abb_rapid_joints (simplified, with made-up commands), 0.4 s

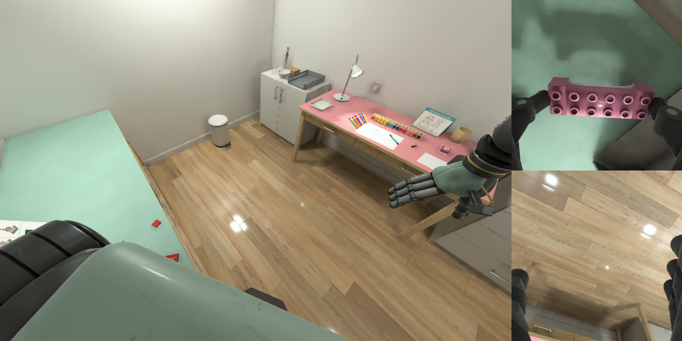R joints -39 134 40 111 -69 27 55, 491 -316 400, 0 0 -100, 0 100 0, 126, tips 0 -75 145, 23 74 147, 0 74 147, -23 74 147. L joints -21 37 130 44 51 -83 101, -256 717 58, 0 0 -100, -5 100 0, 90, tips 0 58 145, 23 -84 142, 0 -49 147, -23 -85 142. Torso joints 856. Base. Head 20 49. Camera 125 28 800, 62 22 -75, 34 -94 0
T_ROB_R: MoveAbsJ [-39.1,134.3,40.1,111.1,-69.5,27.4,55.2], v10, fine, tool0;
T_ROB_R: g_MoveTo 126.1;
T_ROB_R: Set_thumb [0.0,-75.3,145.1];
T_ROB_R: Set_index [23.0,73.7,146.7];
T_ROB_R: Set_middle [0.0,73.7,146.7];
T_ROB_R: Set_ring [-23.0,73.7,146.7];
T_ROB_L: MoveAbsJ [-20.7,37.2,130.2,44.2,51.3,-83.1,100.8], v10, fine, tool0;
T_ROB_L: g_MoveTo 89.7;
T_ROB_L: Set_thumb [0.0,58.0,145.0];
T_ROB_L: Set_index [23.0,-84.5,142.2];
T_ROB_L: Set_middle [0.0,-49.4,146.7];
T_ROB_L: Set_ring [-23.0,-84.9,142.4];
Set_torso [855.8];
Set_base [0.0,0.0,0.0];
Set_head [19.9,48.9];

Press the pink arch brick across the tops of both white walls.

T_ROB_R: Set_index [23.0,73.6,146.8];
T_ROB_R: Set_middle [0.0,73.6,146.8];
T_ROB_R: Set_ring [-23.0,73.6,146.8];
T_ROB_L: MoveAbsJ [-18.7,30.8,122.7,54.9,51.7,-90.7,89.3], v150, fine, tool0;
T_ROB_L: g_MoveTo 74.3;
T_ROB_L: Set_thumb [0.0,37.6,145.0];
T_ROB_L: Set_index [23.0,-78.7,144.7];
T_ROB_L: Set_middle [0.0,-21.8,143.2];
T_ROB_L: Set_ring [-23.0,-84.7,142.5];
Set_base [0.1,-0.1,0.0];
